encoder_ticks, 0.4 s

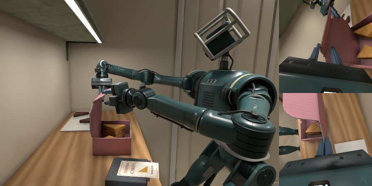R joints 95 25 -77 42 -64 92 -70, 623 -157 1034, 0 57 -82, 100 2 1, 2. L joints 78 53 -73 104 -89 16 -87, 584 89 1089, 62 -78 -13, -21 -1 -98, 35. Torso joints 331. Base. Camera 551 817 1224, -13 -98 -16, -99 13 2
3132,2330,1168,2524,1314,3094,1254,2,2938,2648,1216,3232,1041,2233,1063,35,331,0,0,2048

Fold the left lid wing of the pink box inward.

3132,2329,1168,2520,1316,3097,1253,0,3009,2622,1229,3169,1161,2415,1145,34,331,0,0,2048
